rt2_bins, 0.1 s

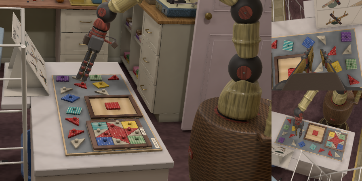R 646 -222 104, 32 3 -95, 5 -100 -1, 26. Camera 698 1558 795, -15 -91 -39, -99 12 8

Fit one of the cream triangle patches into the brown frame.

0 140 122 124 127 128 129 204
